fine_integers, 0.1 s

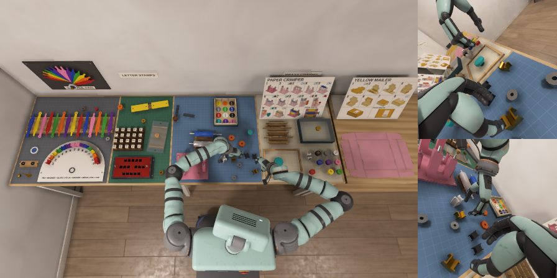R 445 -194 148, 0 0 -100, 89 46 0, 38, tips 13 14 104, 20 64 105, 5 64 105. L 523 -61 79, 0 0 -100, -3 100 0, 38, tips 13 -14 104, 20 -65 105, 5 -64 105. Base. Camera 111 99 1420, 37 0 -93, 0 -100 0
44499,-19354,14822,-16239,-26872,-41,3769,1277,1410,10423,1993,6444,10541,523,6434,10540,52309,-6142,7908,454,-31389,-57,3777,1283,-1409,10423,1992,-6463,10526,531,-6429,10536,0,0,0

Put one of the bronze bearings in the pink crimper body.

44490,-19349,14831,-16242,-26878,-42,3769,1231,1395,10498,1987,6434,10498,519,6454,10545,52386,-6097,7560,549,-31406,-51,3771,1235,-1395,10498,1984,-6448,10595,529,-6446,10540,-2,-2,-4
